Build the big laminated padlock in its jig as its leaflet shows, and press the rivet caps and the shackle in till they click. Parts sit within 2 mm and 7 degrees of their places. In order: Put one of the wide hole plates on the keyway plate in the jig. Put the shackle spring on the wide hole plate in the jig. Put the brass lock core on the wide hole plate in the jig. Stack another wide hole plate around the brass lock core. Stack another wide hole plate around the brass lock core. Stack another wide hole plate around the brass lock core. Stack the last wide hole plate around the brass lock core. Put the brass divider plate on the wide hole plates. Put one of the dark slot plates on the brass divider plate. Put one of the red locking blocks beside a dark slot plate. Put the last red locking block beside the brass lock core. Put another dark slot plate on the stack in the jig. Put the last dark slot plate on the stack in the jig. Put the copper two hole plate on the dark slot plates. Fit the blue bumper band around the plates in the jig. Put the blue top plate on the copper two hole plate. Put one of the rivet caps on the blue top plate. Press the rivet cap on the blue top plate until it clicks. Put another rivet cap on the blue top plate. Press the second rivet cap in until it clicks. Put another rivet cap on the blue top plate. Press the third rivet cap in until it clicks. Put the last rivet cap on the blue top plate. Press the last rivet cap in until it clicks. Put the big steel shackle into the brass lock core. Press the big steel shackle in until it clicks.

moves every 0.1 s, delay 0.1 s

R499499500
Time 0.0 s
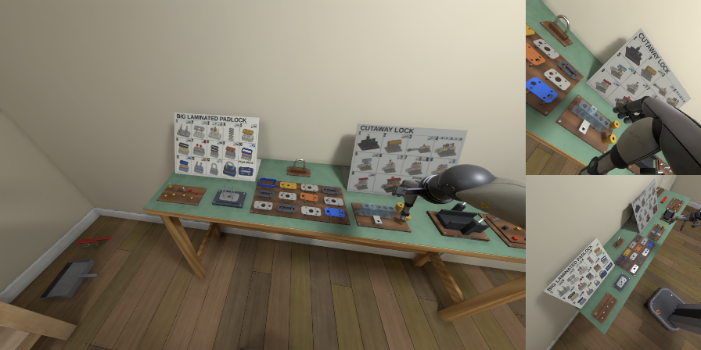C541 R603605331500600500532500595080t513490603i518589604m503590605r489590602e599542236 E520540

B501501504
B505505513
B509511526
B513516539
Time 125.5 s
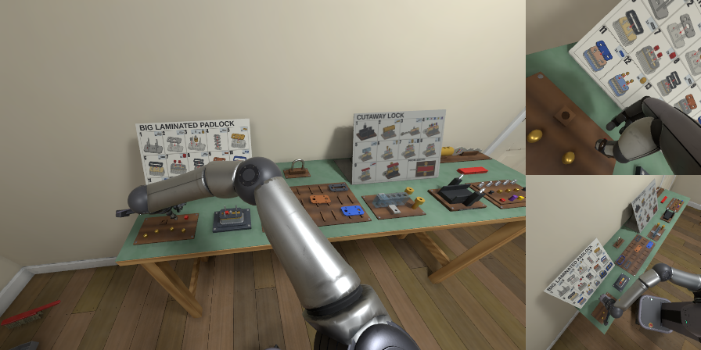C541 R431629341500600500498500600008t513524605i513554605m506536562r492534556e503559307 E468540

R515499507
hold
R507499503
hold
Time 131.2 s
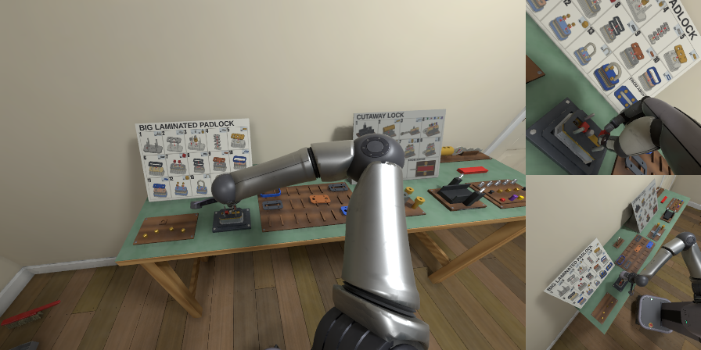C541 R479620342500600500492500600000t513531605i514549605m506538552r492536547e552549310 E468540

R500507499
R500507499
R500507499
R499506499
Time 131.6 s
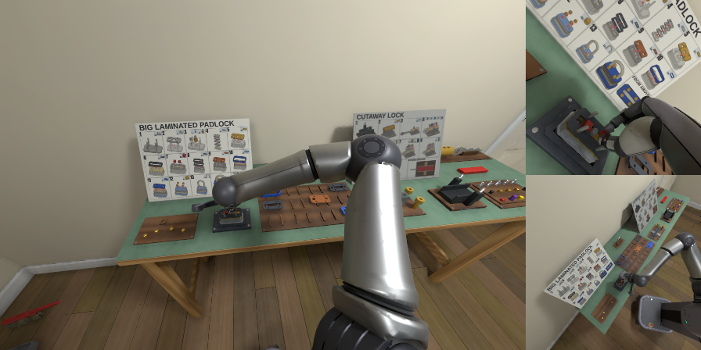C541 R479623342500600500492500600000t513531605i514549605m506538552r492536547e551550310 E468540

R499505499
R499504500
R500502501
R500501502
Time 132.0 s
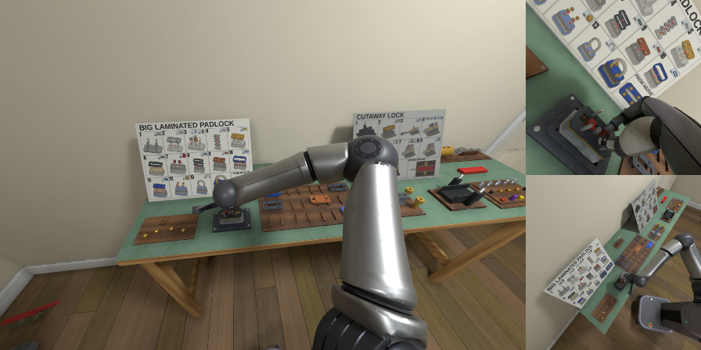C541 R479625342500600501492500600000t513531605i514549605m506538552r492536547e551551311 E468540

R499500502
R499500502
R499500501
R499500500
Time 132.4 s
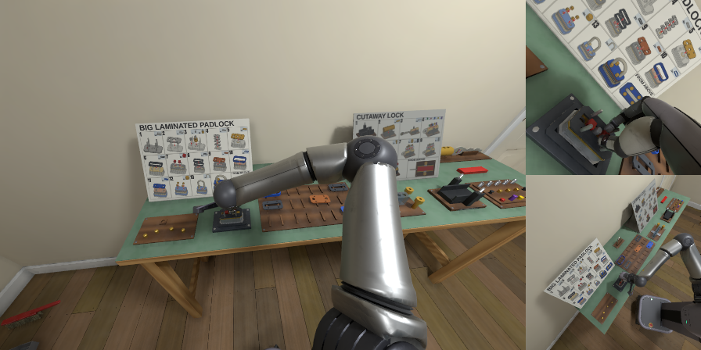C541 R479625342500600500492500600000t513531605i514549605m506538552r492536547e550551311 E468540

R500500498
hold
hold
Rt503513496i501490497
